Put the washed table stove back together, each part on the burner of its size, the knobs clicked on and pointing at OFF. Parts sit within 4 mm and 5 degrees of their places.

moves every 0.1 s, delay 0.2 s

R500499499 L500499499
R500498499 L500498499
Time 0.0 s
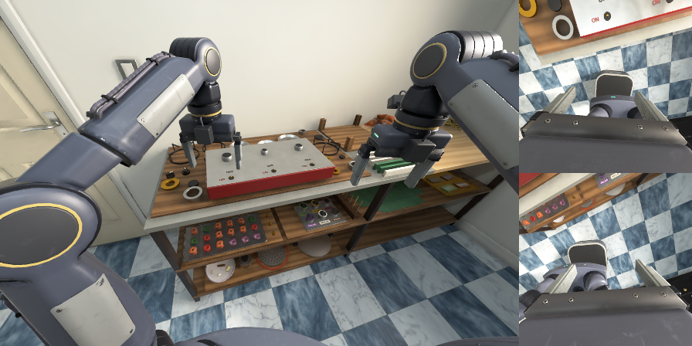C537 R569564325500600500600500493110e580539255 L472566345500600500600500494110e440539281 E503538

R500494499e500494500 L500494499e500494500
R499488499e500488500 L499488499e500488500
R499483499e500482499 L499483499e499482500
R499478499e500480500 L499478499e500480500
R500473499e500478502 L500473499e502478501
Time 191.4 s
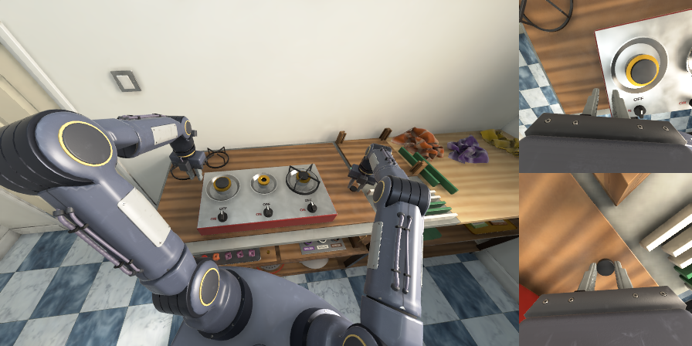C547 R616670379500600500587501450032e586587310 L438633362500600499599500483024e435538293 E519548

R485464498
R481467498
R477469497
R473471497
R470475497
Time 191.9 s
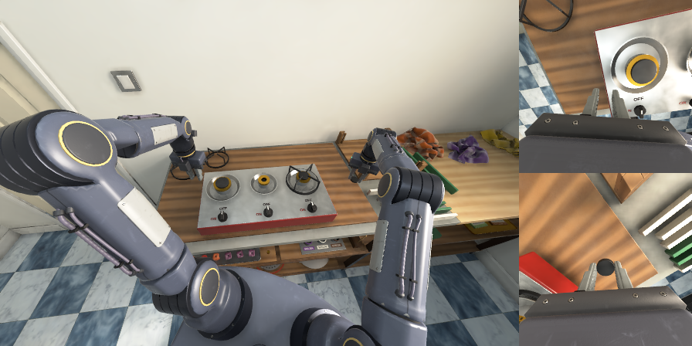C547 R608651378500600501587501450032e581575306 L438633362500600499599500483024e435538293 E519548

R464477497
R459478496e475482494
R452479496e472482494
R449482496 L500499499
R447486496
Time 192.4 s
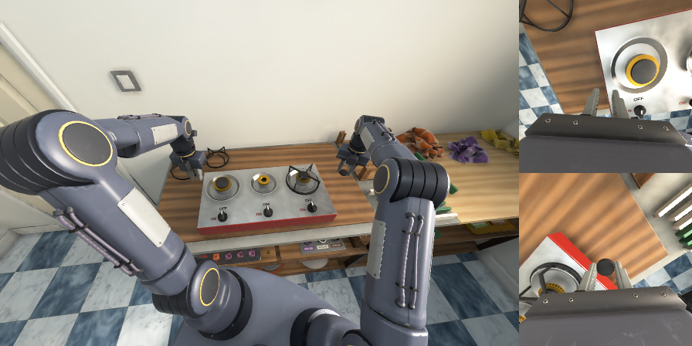C547 R590640377500600501587501450032e572566303 L438633362500600499599500483024e435538293 E519548

R446488496
R446491495
R444492495
R444494495
R445495496
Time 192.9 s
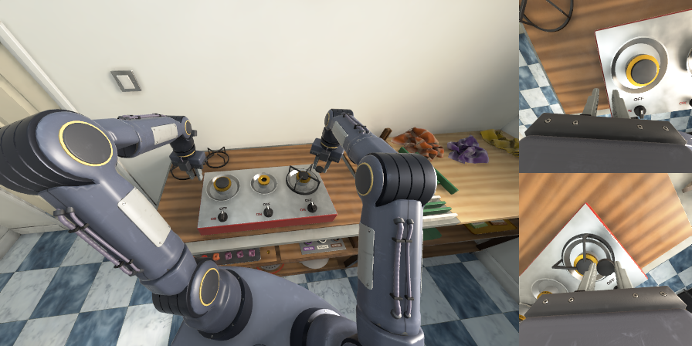C547 R561634375500600501587500450032e558558299 L438633362500600499599500483024e436538293 E519548

R446496496
R444496496
R445499495
R444501495
R450504496
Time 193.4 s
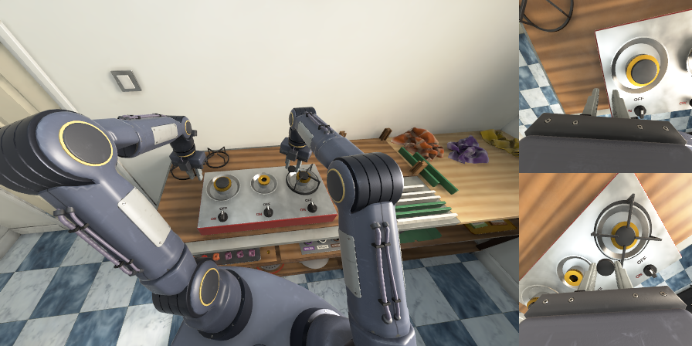C547 R531632374500600500587500450032e544558297 L438633362500600499599500483024e436538293 E519548

R456506496
R466510497
R476513497
R487512498
R495509498
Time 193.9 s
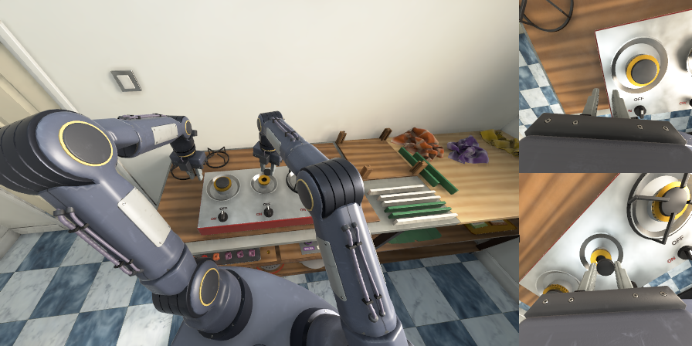C547 R508636373500600500587500450032e532563298 L438633362500600499599500483024e436538293 E519548

hold
R501501499
hold
R501499499
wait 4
R502505499
R502511500
